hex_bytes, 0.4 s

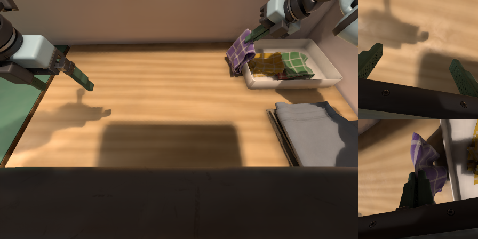R 246 286 469, -41 83 37, 90 44 2, 3. L -282 255 231, 0 98 19, 100 0 -1, 110. Base. Head 0 62. Camera 1224, 0 88 47, 100 0 0

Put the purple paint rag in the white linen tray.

83FA937CD8EF81087CFF5800800800800800800010800800800800800
